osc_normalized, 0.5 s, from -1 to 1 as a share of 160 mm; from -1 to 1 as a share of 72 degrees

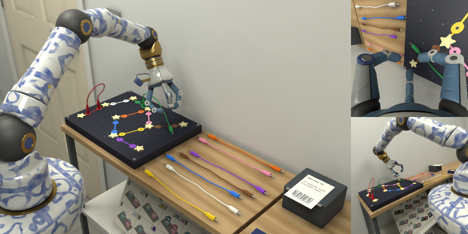R 591 27 98, -12 -53 -84, 42 74 -53, 40, tips 0 -28 133, 24 14 132, -24 14 133. Base. Camera -247 -901 788, 59 63 -50, 72 -69 -2

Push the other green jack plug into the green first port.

[-0.009, -0.027, -0.152, 0.003, 0.067, 0.077, 0.44, 0.000, 0.000, 0.000, 0.000, 0.000, 0.000, 0.000, 0.000, 0.000, 0.000, 0.000, 0.000]
